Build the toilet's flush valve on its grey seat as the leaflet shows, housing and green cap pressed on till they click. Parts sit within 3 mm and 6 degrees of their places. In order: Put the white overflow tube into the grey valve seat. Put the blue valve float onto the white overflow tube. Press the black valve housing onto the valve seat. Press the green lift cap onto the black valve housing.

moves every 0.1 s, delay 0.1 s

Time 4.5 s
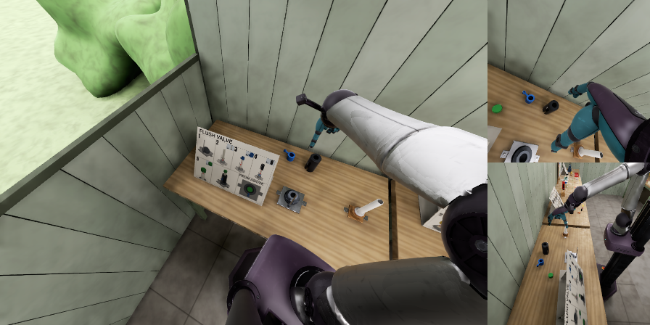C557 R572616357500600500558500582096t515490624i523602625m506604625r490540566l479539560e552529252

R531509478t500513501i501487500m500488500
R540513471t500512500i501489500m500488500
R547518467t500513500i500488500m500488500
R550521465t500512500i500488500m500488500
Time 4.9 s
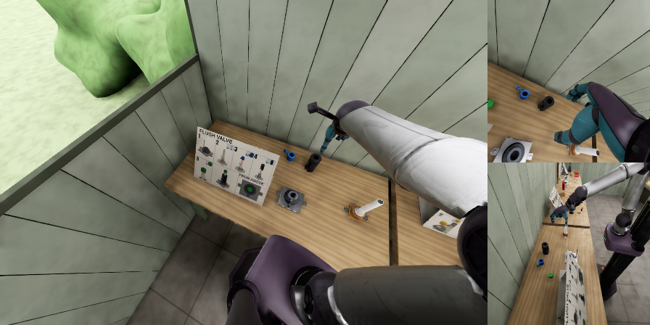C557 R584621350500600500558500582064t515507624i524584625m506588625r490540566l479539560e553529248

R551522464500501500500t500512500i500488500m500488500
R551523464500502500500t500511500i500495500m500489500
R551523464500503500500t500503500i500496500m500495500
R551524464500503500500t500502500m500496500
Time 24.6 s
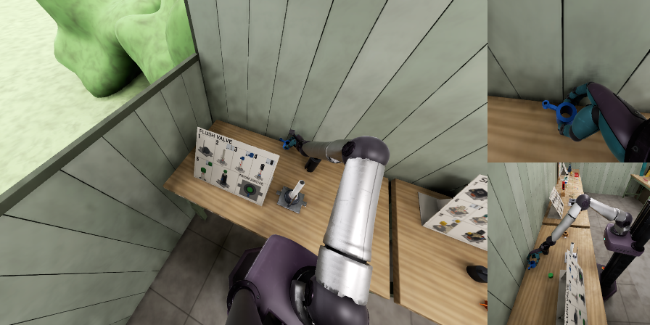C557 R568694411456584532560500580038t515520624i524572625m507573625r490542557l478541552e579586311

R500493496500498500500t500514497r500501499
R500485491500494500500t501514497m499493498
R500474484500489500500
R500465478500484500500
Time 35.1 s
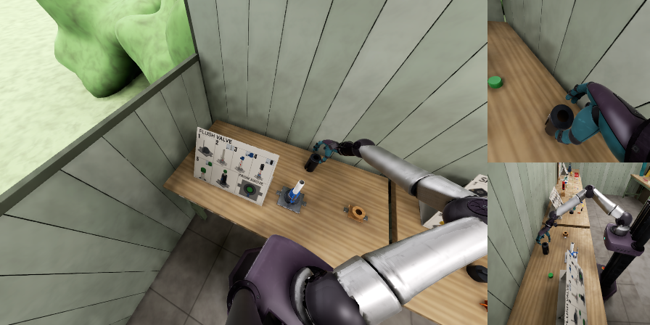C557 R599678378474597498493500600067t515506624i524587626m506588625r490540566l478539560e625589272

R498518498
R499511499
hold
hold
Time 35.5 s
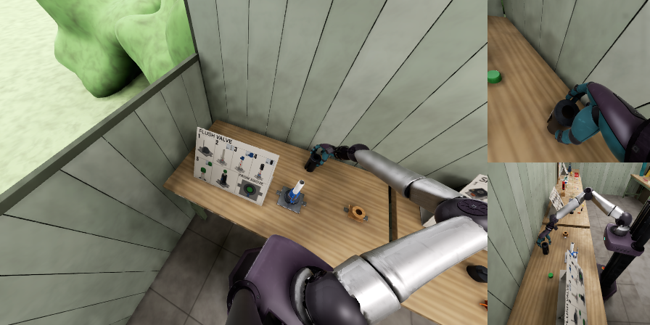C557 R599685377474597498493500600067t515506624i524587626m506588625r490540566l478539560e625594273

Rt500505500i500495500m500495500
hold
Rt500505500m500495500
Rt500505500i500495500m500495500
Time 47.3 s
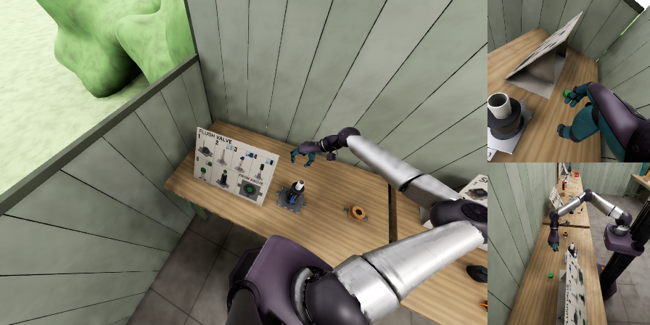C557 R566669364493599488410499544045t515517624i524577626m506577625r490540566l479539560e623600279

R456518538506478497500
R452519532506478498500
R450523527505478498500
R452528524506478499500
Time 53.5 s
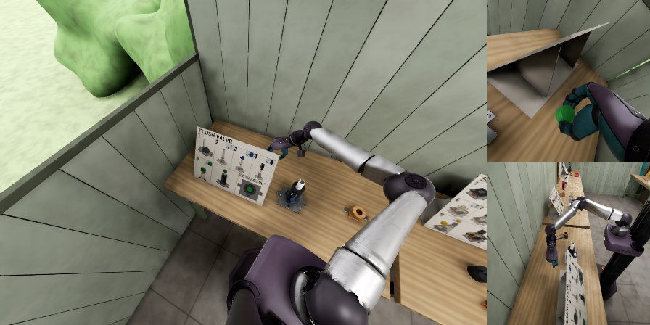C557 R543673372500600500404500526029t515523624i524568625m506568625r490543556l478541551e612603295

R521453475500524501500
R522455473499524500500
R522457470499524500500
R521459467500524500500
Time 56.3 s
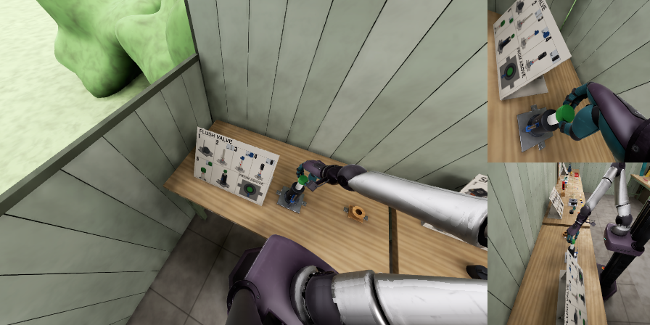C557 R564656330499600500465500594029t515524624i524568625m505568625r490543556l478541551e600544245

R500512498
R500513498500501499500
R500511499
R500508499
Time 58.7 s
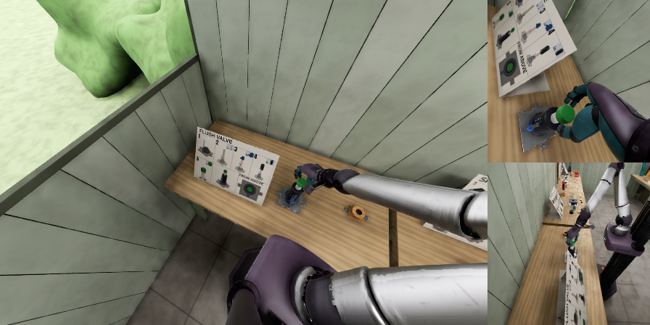C557 R564660330500600500466500594045t514516624i524577625m506576625r490540562l478540556e598543249

R505470498r500500502
R511462498r500500502l500500502
R524461498r500500502
R535464497l501500501
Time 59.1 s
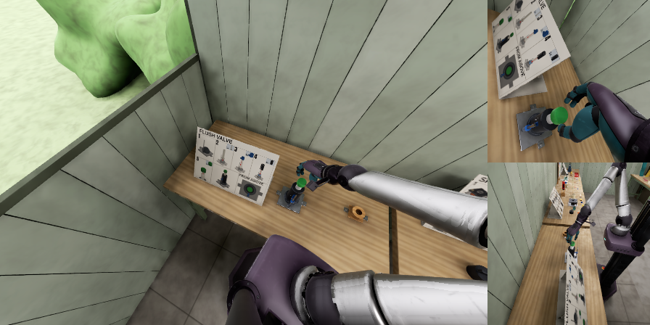C557 R565653330500600500466500594044t515517624i524577625m506576625r490540564l478540558e600544241

R542470497
R542476497e528527467
R534483498e522522476
R524488498e515516484
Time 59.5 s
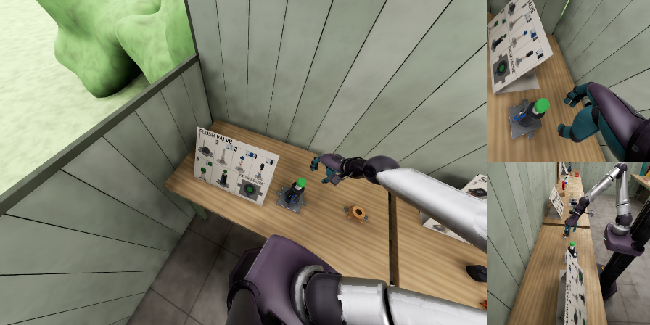C557 R579642330500600500466500594044t515517624i524577625m506576625r490540566l479540559e611553226

R513493498e507508492
R505496499e502503496
Re500501499
hold
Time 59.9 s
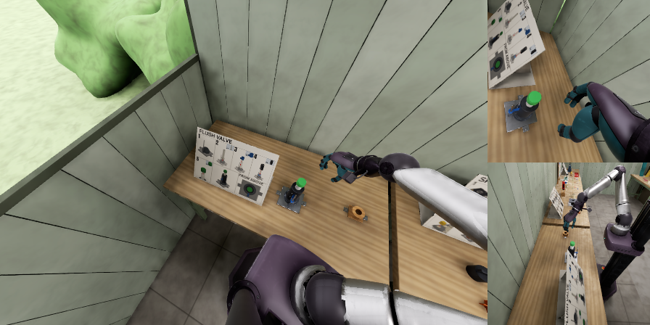C557 R584640330500600500466500594044t515517624i524577625m506576625r490540566l479540559e613555224

hold
hold
hold
hold
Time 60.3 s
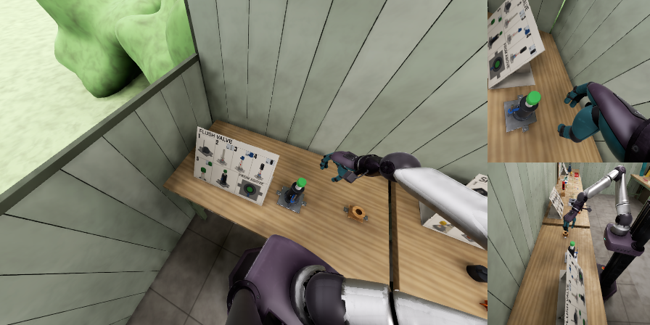C557 R584639330500600500466500594044t515517624i524577625m506576625r490540566l479540559e613555224

hold
hold
hold
hold
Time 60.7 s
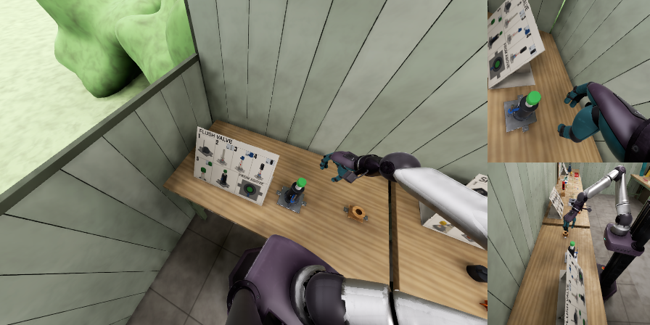C557 R584639330500600500466500594044t515517624i524577625m506576625r490540566l479540559e613555224

done
